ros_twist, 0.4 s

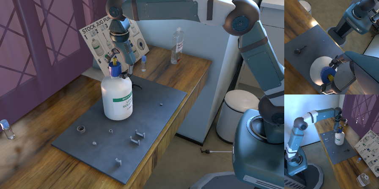R 635 44 240, 60 -4 -80, -80 5 -60, 58, tips 16 10 125, 24 83 126, 6 82 125. Base. Camera 251 712 721, 30 -72 -63, -92 -38 0

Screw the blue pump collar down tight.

twist: {linear: {x: 0.000, y: 0.000, z: 0.000}, angular: {x: 0.00, y: 0.00, z: 0.00}}
gripper: {position: 0.039}
thumb: {thumb_x: 0.001, thumb_y: 0.032, thumb_z: -0.003}
index: {index_x: 0.000, index_y: -0.012, index_z: -0.002}
middle: {middle_x: 0.000, middle_y: -0.015, middle_z: -0.004}
cmd_vel: {linear: {x: 0.000, y: 0.000}, angular: {z: 0.000}}
